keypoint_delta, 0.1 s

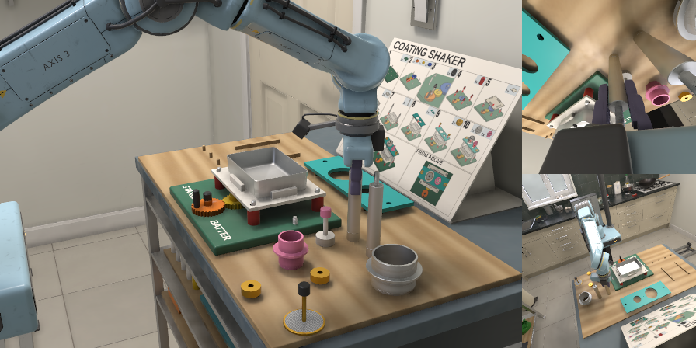R 148 392 918, 0 100 -1, -11 -1 -99, 21. Camera 1367, -1 38 93, 100 2 0

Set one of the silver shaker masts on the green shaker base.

R499489501498500480503500521
